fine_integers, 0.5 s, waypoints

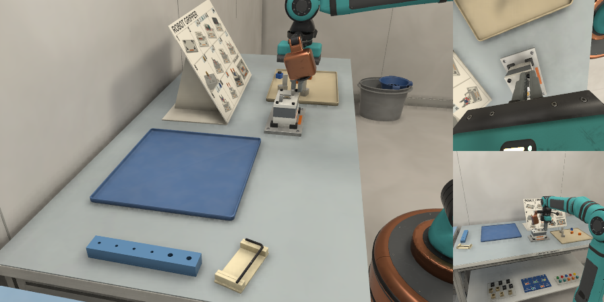R 570 123 88, 0 0 -100, -99 -15 0, 7. Camera 254 1189 495, 39 -78 -48, -90 -44 -2
56996,12349,8773,-23836,20420,0,717

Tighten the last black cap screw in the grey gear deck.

56997,12325,8766,-8264,30307,18,3
